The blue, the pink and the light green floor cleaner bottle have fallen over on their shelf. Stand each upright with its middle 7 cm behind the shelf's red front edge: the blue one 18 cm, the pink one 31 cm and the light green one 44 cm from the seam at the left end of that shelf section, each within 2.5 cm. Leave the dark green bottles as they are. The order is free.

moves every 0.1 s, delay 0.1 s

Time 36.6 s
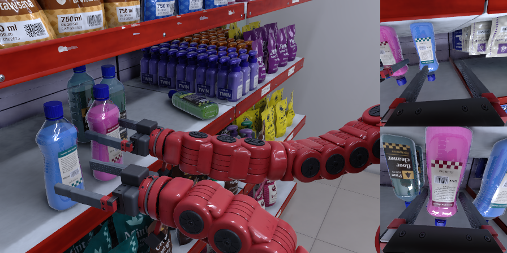C524 R449587447410495543457500410080e560597426 L450587393409501542458500409080e550614347

R538499489498500496500
R551500495497502495500
R554498517497505494500
R549498542497509494500
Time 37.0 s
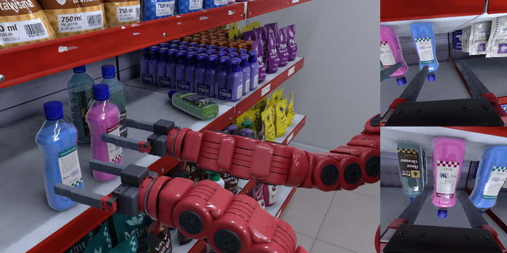C524 R463587445410502544456499410080e572602420 L450587393409501542458500409080e550614347

R541498561497511494500
R535499569496512494500 L501499501
R532497571496512494500
R531499571496512494500
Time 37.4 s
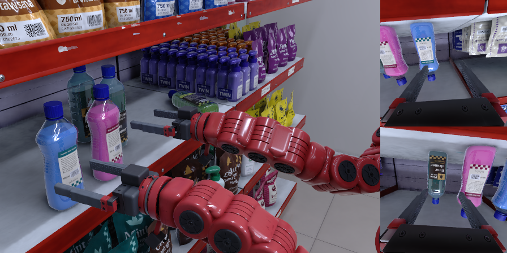C524 R475587466416510554446499416080e577601422 L450587394409501542458500409080e550614347

R530499571496512494500
R529499572495511494500
R527499572495511493500
R526499572494511493500
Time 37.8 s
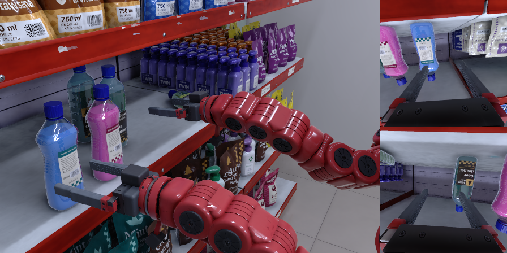C524 R483587486424518562437499423080e578599428 L450587393409501542458500409080e550614347

R525500572494511493500
R524502572493511493500
R523503572492510493500
R522505572491510492500
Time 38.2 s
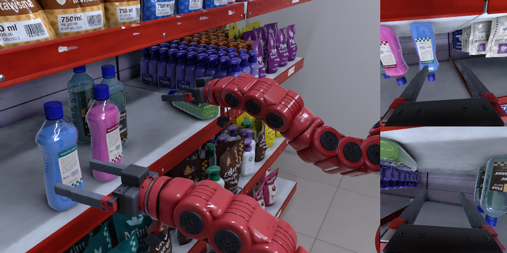C524 R492588513435530570427500432080e574594444 L450587393409501542458500409080e550614347

R519504572491510493500
R516507572490509492500
R512510572489508492500
R508513570488507491500
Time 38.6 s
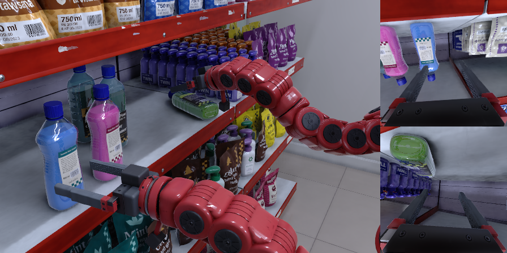C524 R496590537446543573420500440080e570587466 L450587393409501542458500409080e550614347

R504516565488506492500
R500520557488505492500
R497518543490503494500
R496514529492501496500
